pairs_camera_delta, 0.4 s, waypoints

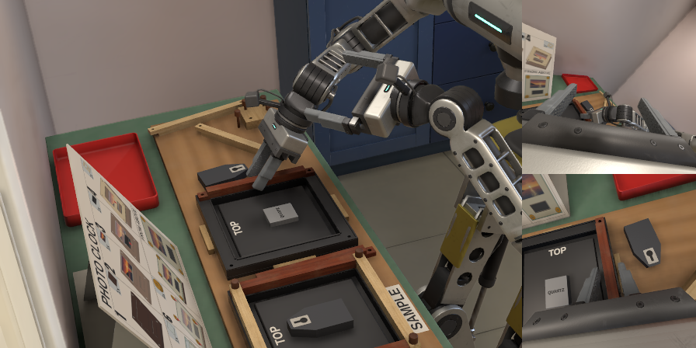R -8 7 1626, -49 80 34, -28 -51 81, 33. L 110 -135 1335, -78 -23 59, 51 -77 37, 110. Base. Camera 955, -8 -83 -55

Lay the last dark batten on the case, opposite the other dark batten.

R: position x=-1 y=-4 z=-3 rotation rx=-0.1 ry=+0.0 rz=+0.0 grip=+2 | L: position x=+2 y=+6 z=-2 rotation rx=-1.0 ry=+0.5 rz=-0.6 | base forward=+0 left=+0 turn_left=+0.0
